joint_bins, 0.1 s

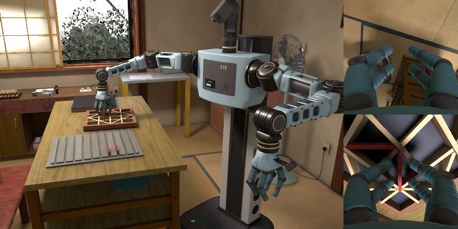R joints 91 89 -107 70 96 -75 -38, 374 -634 47, 1 1 -100, 95 31 1, 26, tips 19 -21 131, 19 21 131, -19 21 131, -19 -20 131. L joints 52 84 -56 97 -97 87 4, 424 483 89, 0 5 -100, 99 -14 0, 24, tips 19 20 131, 19 -20 131, -19 -20 130, -19 21 131. Torso joints 621. Base. Camera 1133 915 587, -60 -74 -31, -77 63 0

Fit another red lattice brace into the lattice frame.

129 129 129 129 126 124 128 61 128 128 128 128 128 128 128 128 128 128 128 128 128 128 128 128 128 128 128 56 128 128 128 128 128 128 128 128 128 128 128 128 128 128 128 128
